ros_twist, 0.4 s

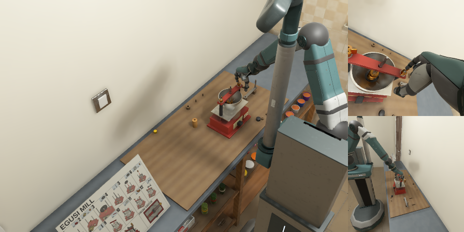R 251 511 243, 0 0 -100, 39 92 0, 42, tips 16 8 124, 15 86 125, 6 43 74. Base. Camera -890 -193 1378, 48 52 -71, 67 -74 -8

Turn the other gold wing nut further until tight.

twist: {linear: {x: 0.019, y: -0.009, z: -0.001}, angular: {x: 0.00, y: 0.00, z: -0.04}}
gripper: {position: 0.044}
thumb: {thumb_x: 0.000, thumb_y: 0.000, thumb_z: 0.000}
index: {index_x: 0.000, index_y: 0.000, index_z: 0.000}
middle: {middle_x: 0.000, middle_y: 0.000, middle_z: 0.000}
cmd_vel: {linear: {x: 0.000, y: 0.000}, angular: {z: 0.000}}
